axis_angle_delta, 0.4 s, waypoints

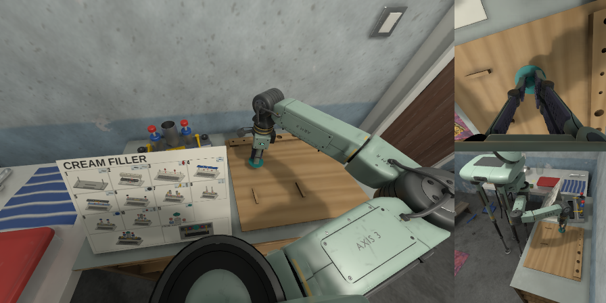R 631 -179 859, 0 0 -100, 97 -25 0, 15. Base. Head -7 47. Camera 235 -10 1342, 68 -9 -73, -13 -99 0

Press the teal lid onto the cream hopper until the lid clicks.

position: 4.2 11.3 7.8; rotation: -0.02 0.01 1.00 8.8; gripper: 0.0
head: 0.1 0.0
